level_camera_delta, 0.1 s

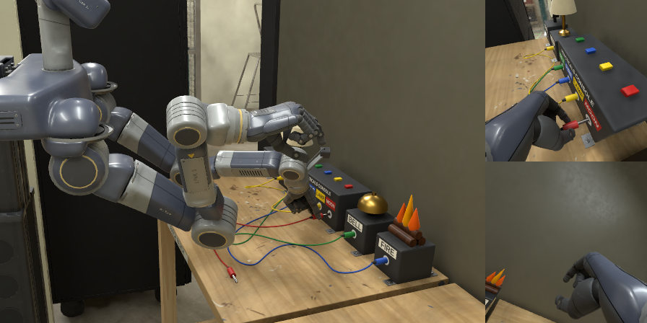R 130 287 902, 71 69 15, 68 -72 14, 14, tips 15 26 124, 15 68 125, 7 43 74, -10 40 66, -22 39 59. L 220 630 1353, 53 85 1, 33 -19 -92, 2, tips 15 -36 125, 15 -61 126, 7 -44 64, -10 -42 57, -21 -41 52. Base. Camera 676, 1 33 94, 100 -2 0

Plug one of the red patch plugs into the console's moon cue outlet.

R500500500t500500500i500500500m500500499r500500499l501501500 L505500502500500500498t501492498i501509498m500500500r500499499l500500500 B500500500
